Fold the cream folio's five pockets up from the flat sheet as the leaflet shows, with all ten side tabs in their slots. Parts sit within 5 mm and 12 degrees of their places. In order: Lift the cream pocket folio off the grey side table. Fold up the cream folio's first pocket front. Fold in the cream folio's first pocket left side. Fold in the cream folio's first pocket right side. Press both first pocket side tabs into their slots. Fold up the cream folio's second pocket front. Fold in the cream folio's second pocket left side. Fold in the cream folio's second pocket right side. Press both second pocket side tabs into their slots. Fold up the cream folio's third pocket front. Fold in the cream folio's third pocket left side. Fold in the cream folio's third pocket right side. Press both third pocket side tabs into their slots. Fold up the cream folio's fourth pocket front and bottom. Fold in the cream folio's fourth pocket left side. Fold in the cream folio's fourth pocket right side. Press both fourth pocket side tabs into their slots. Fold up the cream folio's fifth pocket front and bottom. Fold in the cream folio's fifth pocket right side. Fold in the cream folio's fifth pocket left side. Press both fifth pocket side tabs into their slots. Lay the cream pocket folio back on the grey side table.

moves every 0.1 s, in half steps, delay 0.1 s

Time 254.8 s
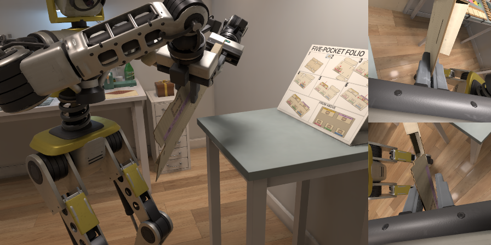C519 R498541412498581559589529465020e432518367 L516536462455553428412459525002e514554550

R498514512502498500500
R499508506 L500498498498502500500
R500502502500500500480
R500500500 L498500500
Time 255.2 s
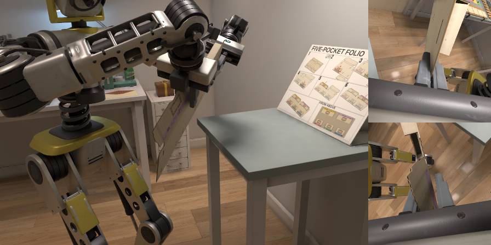C519 R498544414497580560589529466020e432520367 L516536462454553428412460526002e514554550

hold
L500500500
R504502499e502492500 L500500500501498504500
R521512497499502496500 L500500500515482524500
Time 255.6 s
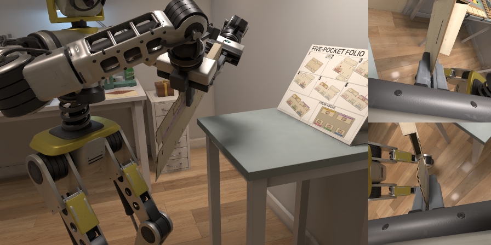C519 R498544414497580559589529465001e432520367 L516536462454553428412460526002e514554550

R539524494495506491500 L500500500528466546500
R547534499494508489500 L500500500534458558500
R544540502494508487500 L500498500536456560500
R539544510494508487500 L500498500538456560500
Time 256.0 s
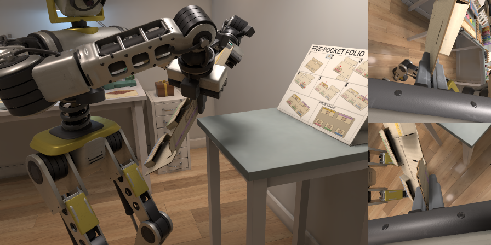C519 R506549413504582557589523461001e434520368 L516536462454553428428431495002e515551553

R532548515494508487500 L500500498536456560500
R525550520494508489500 L502500498535456562500
R519548523494508489500 L500500498534458558500e500484512
R510530518 L500498500521474535500
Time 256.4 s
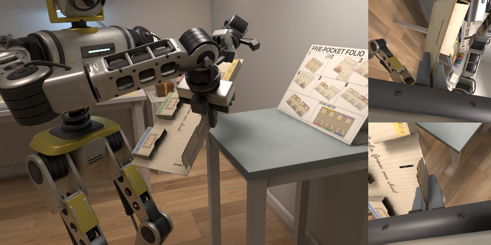C519 R512560417514584552588513455001e435525370 L516536462454553428471415456002e515546557

L500500500506490513500
hold
hold
R492476489503496505500 L500500498483518475500
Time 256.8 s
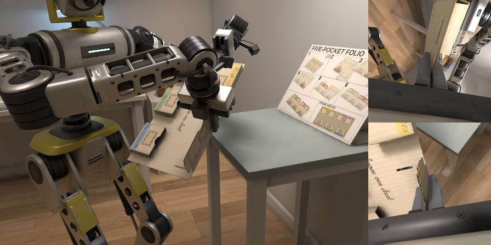C519 R513562418516584551588511453001e435527370 L516536462454553428483416449002e515545558

R483454477507494509500 L500500498467536449500
R475446476506492511500 L500500498459544435500
R470452484507492509500e491474491 L500500500462542440500
R479470493505494507500 L500498500475526462500
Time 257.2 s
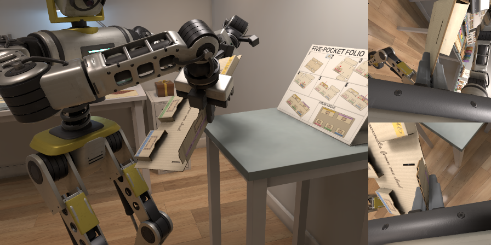C519 R509553414509583554589518458001e435524369 L516536462454552428444420478002e515548555

R492488497504498503539 L500498500490510486500
R500498500
hold
hold
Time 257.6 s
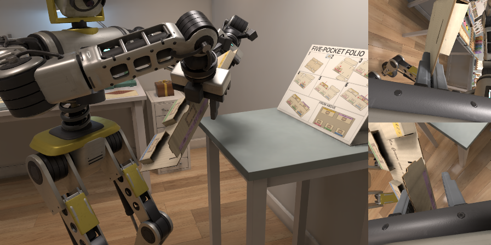C519 R507551413506582556589521459040e435521369 L516536462454552428434426488002e515550554

R501496496
R499472480498500500500 L500500500503496505500
R498444459498500498500 L500500500507492509500
R502428448 L500500500506492511500
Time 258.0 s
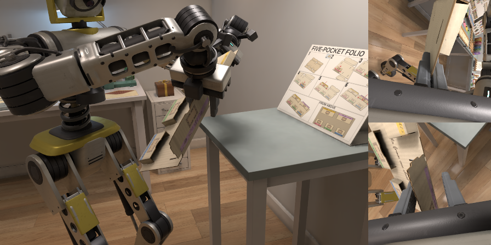C519 R507547411507583556589520459040e434520368 L516536462454552428436425486002e515550554

R502438444498502498500 L500500500506492511500
R485490433498502498500 L502500500506492511500
R465544420498502498497 L500500500506492511500
R454572410500502498497e440530465 L498500498508492511500
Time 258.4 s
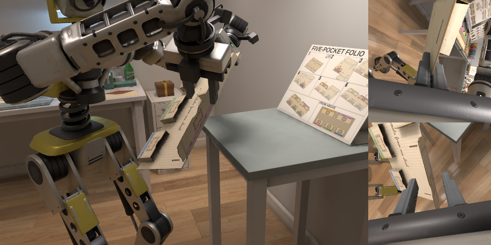C519 R505540397509583555589518458040e433515367 L516536462455552428443421478002e515549555

R454576416 L498500498506492511500
R461582438498502498500 L500500500504494511500
R471586463 L502500500505496509500
R487572492
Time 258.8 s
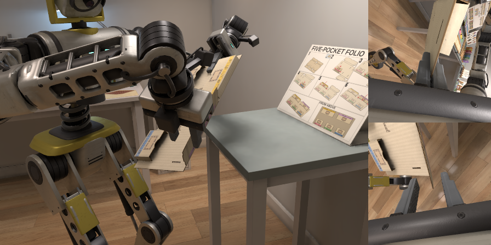C519 R496557382511583555589517457037e420522361 L516536462454552428451418472002e515548555

R500550514
R504524517 L500500502500498500500
R501508506500500500462
hold
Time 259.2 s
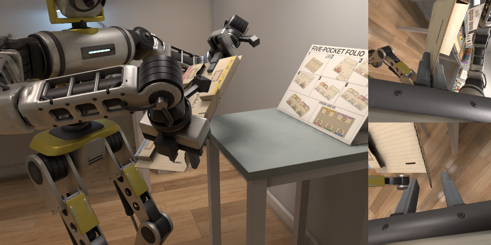C519 R495566384511583554589517457037e418528361 L516536462455553428452418470002e515548555

hold
hold
R500498502499506504500
R495498503503532521500
